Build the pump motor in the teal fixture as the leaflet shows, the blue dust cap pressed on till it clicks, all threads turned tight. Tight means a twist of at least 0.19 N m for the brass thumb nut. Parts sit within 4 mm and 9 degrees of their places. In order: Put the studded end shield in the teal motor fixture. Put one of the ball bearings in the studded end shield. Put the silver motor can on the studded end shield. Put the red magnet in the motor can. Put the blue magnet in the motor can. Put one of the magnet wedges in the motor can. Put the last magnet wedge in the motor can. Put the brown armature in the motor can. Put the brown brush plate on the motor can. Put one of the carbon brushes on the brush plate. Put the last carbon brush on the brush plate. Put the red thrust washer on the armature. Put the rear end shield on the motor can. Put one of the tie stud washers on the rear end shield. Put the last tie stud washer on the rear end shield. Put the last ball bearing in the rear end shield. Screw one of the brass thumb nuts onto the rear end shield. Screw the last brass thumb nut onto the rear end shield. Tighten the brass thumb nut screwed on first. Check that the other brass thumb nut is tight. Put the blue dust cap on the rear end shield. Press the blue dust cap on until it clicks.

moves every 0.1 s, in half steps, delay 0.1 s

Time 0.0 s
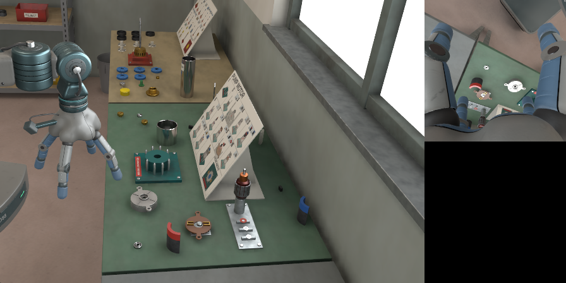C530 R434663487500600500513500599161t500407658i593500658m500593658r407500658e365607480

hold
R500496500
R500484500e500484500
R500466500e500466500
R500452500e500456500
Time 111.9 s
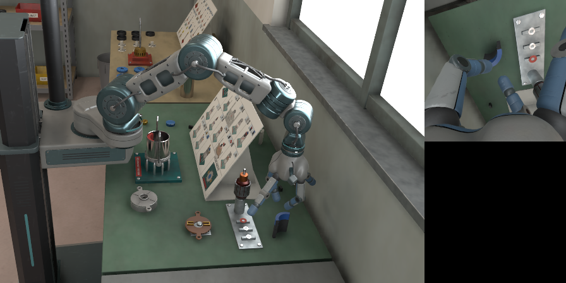C530 R564703523500600500436500576021t500480657i624500638m500520658r376500638e500610540

hold
R500520497
R501540496
R500546497
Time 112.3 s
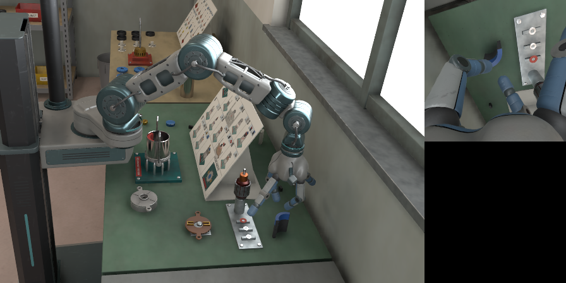C530 R564705523500600500436500577021t500480657i624500638m500520658r376500638e501610540

R500538500
R500528500
R500522500
R500512500
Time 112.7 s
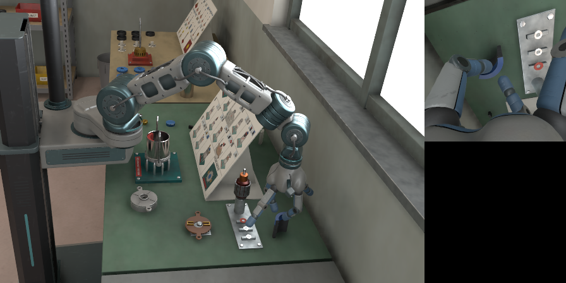C530 R564713522500600500436500577021t500480657i624500638m500520658r376500638e503614539

hold
hold
Rt500505500m500495500
hold
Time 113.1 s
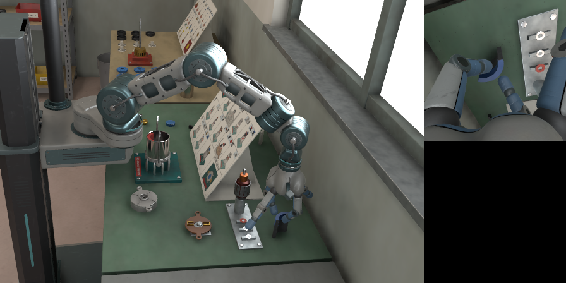C530 R564715522500600500436500577021t500480657i624500638m500520658r376500638e503614539

Rt500505500m500495500
Rt500505500m500495500
Rt500505500m500495500
Rt500505500m500495500
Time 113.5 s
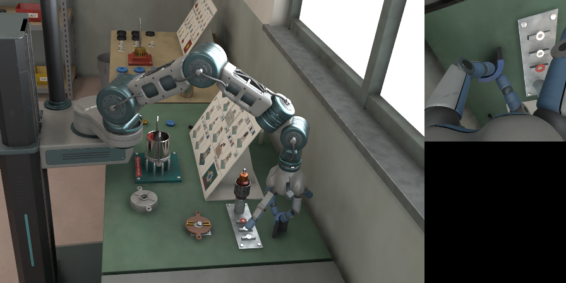C530 R564715522500600500436500577008t500487658i624500638m500514658r376500638e503614539

Rm500499500
Rt500506496i499500501m500490494r501500501
Rt500512492i496500504m500480487r504500504
Rt500517489i493500506m500472481r507500506
Rt500516490i493500506m500474483r507500506
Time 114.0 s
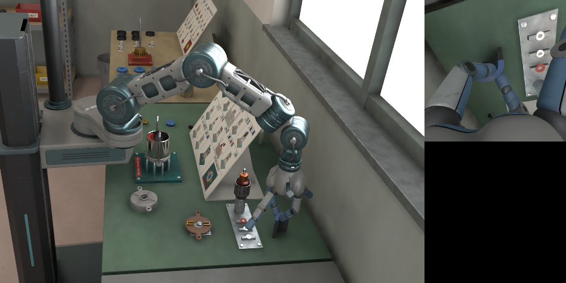C530 R564715522500600500436500577003t500489657i623500639m500512657r377500639e503614539

Ri493500506r507500506
Ri493500505r507500505
Ri493500505r507500505
Ri494500504r506500504
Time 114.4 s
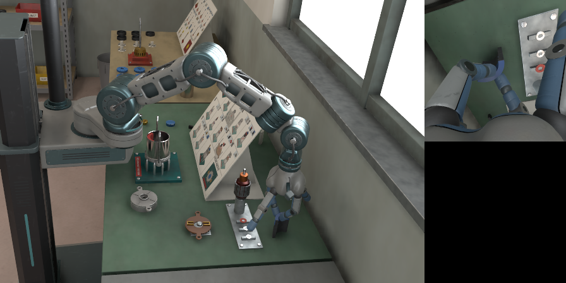C530 R564715522500600500436500577002t500490656i615500646m500511657r385500646e503614539

R500496500i493500504r507500505
R500488500
R500474500i494500504r505500503
R497456500i494500503r499500499
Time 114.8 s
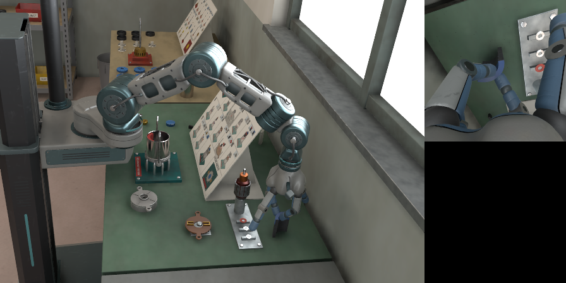C530 R564714522500600500436500577002t500490656i606500651m500511657r393500651e503614539

R493442502
R487430507500508500500i498500501r501500500
R481424510502514501500i497500501r503500502
R480434512502516501500i496500502r505500503
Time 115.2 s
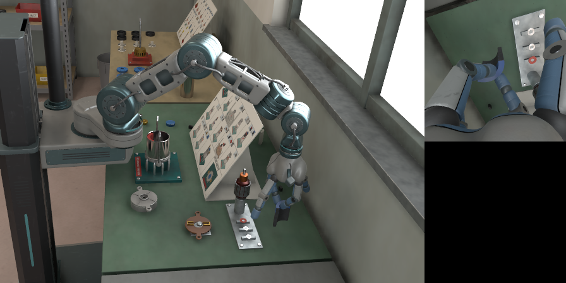C530 R563702523501600500437501578002t500490656i601500654m500511657r393500651e499608540

R482450509500516500500
R489474507500510500500
R497490503
hold
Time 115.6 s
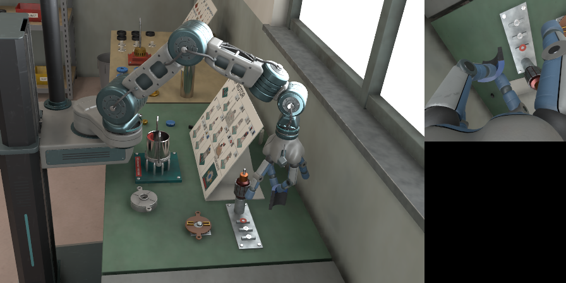C530 R559692525501600500446501584002t500490656i597500656m500511657r397500654e493602542

hold
B499500500
B492500500
B479500500
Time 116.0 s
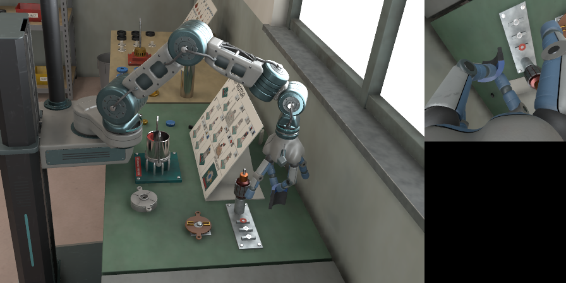C530 R559692525501600500446500584002t500490656i597500656m500511657r398500654e493602542

B464500500
B453500500
B446500500
B444500500
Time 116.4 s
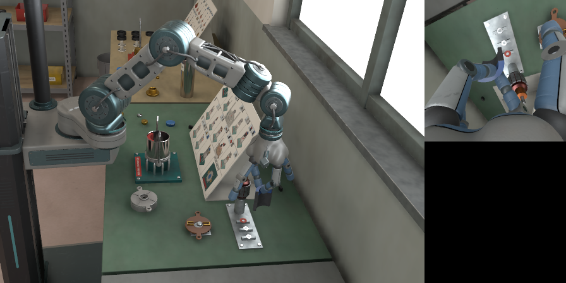C530 R545692521500600500446500584002t500490656i597500656m500511657r398500654e479602539

B446500500
B452500500
B462500500
B476500500
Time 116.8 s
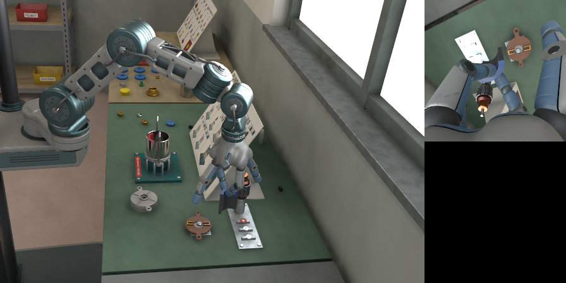C530 R522692516501600500446500584002t500490656i597500656m500511657r398500654e456602533

B490500500
hold
hold
R498498499
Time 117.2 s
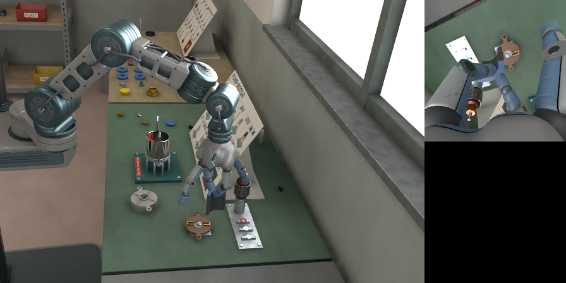C530 R516692514501600500446500584002t500490656i597500656m500511657r398500654e450602531

hold
hold
hold
R489488522500516500500
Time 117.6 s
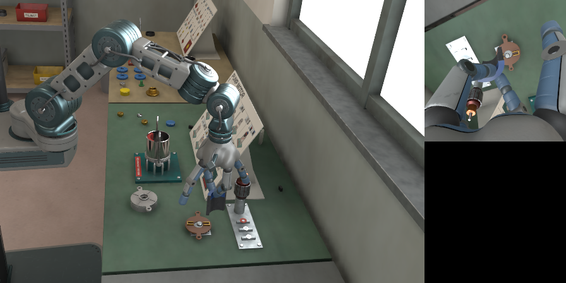C530 R516692514501600500446500584002t500490656i597500656m500511657r398500654e450602531

R478476549499534502500
R467470576499550502500
R458474590500560500500
R454478594502566501500
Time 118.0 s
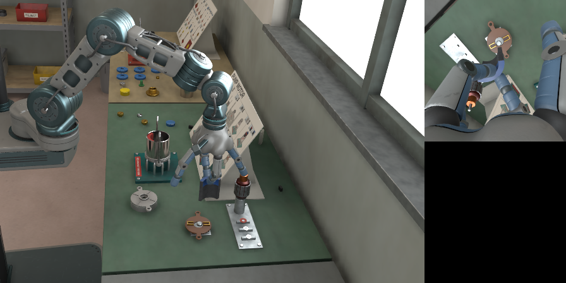C530 R511687526500600500471501596002t500490656i597500656m500511657r398500654e446597536

R454478597502568501500
R454478597502568501500
R454476597502566501500
R456476596500566503500
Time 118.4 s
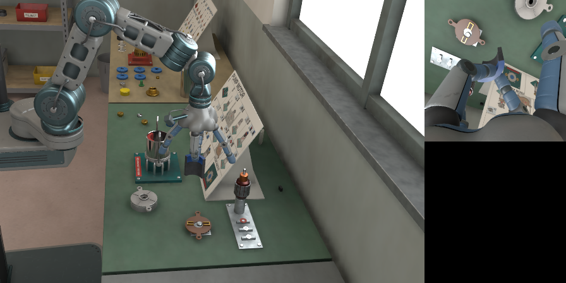C530 R501683546501600500521500598002t500490656i597500656m500511657r398500654e436589545

R456476596500568503500
R454476597502568501500
R456472596502566501500
R456470596502566501500e468492520
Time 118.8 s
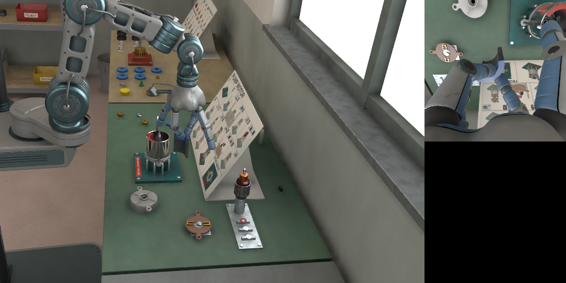C530 R491678567501600500565500576002t500490656i597500656m500511657r398500654e427585553

R457470594502566501500
R457474591502564501500
R461482586502558501500
R470498568500546503500
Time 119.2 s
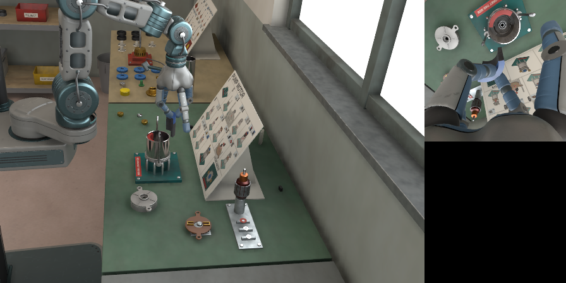C530 R482672586501600500593499538002t500490656i597500656m500511657r398500654e420583558

R479516545499532502500
R488536524500518500500
R494544511502508501500
R497530503
